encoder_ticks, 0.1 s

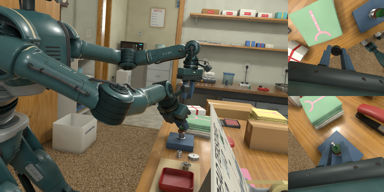R joints 68 8 -81 77 -132 49 28, 572 122 81, 49 51 -71, 72 -69 -1, 23. L joints 78 29 -54 55 -117 107 143, 606 291 169, 0 0 -100, -83 -56 0, 26. Torso joints 332. Base. Camera 409 -873 380, 1 98 -19, 100 1 9
2819,2142,1129,2928,547,2607,2369,23,2933,2377,1429,2670,716,3263,3671,26,332,0,0,2048

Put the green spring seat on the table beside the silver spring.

2830,2144,1135,2938,555,2621,2370,0,2932,2377,1429,2671,716,3263,3671,12,332,0,0,2048
